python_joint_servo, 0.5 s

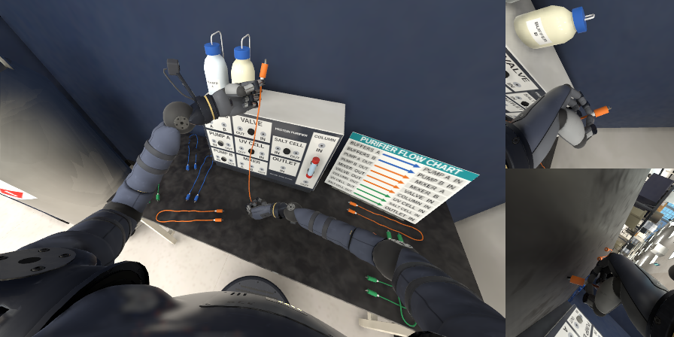R joints 38 19 -85 69 -53 18 -9, 489 91 43, 72 62 -31, -69 62 -37, 0, tips 17 37 107, 19 53 109, 6 43 74, -10 40 67, -21 39 59. L joints 32 32 -19 119 71 -38 106, 538 62 574, 5 -93 37, -93 9 34, 0, tips 18 -37 106, 19 -53 108, 6 -45 65, -10 -43 57, -22 -41 52. Torso joints 878. Base. Head 11 52. Camera 124 14 763, 61 12 -78, 19 -98 0
right.servo_j([0.659, 0.324, -1.475, 1.199, -0.917, 0.320, -0.156])
right.gripper.move(0.000)
right.move_thumb(0.017, 0.037, 0.107)
right.move_index(0.019, 0.053, 0.109)
right.move_middle(0.006, 0.043, 0.074)
right.move_ring(-0.010, 0.040, 0.067)
right.move_little(-0.021, 0.039, 0.059)
left.servo_j([0.562, 0.560, -0.328, 2.082, 1.248, -0.661, 1.854])
left.gripper.move(0.000)
left.move_thumb(0.018, -0.037, 0.106)
left.move_index(0.019, -0.053, 0.108)
left.move_middle(0.006, -0.045, 0.065)
left.move_ring(-0.010, -0.043, 0.057)
left.move_little(-0.022, -0.041, 0.052)
torso.move(0.878)
base.move(0.000, 0.000, 0.000)
head.move(0.191, 0.900)

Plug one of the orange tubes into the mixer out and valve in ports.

right.move_thumb(0.018, 0.041, 0.104)
right.move_index(0.020, 0.048, 0.106)
right.move_middle(0.006, 0.043, 0.069)
right.move_ring(-0.010, 0.040, 0.061)
right.move_little(-0.020, 0.040, 0.055)
left.move_thumb(0.018, -0.042, 0.104)
left.move_index(0.020, -0.048, 0.106)
left.move_middle(0.007, -0.045, 0.065)
left.move_little(-0.021, -0.042, 0.051)
